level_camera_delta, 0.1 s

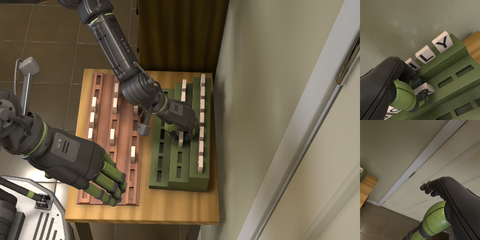R -115 746 369, 0 100 0, 99 0 -13, 96, tips 15 -12 123, 21 106 124, 4 106 125, -13 107 122, -28 104 102. L 71 1150 700, 6 100 0, -100 6 4, 4, tips 15 -34 124, 16 -59 125, 7 -45 63, -10 -43 56, -22 -42 51. Base. Camera 1235, 5 83 55, 100 -6 0

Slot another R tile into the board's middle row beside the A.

R500500500 L500498500500500500501t500501500i500499500m500500500r500500500l501500500 B500500500
